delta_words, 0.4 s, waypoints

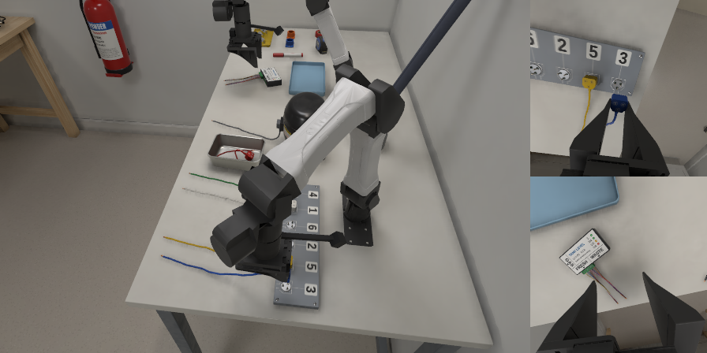R -32 581 1170, 5 100 -3, -18 -2 -98, 75. L 35 619 328, -4 100 1, -13 0 -99, 24. Camera 700, -1 72 70, 100 1 0

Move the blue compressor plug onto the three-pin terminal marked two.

R right 0 L right 10 down 8 away 79 cw 1 tipright 2 close 10
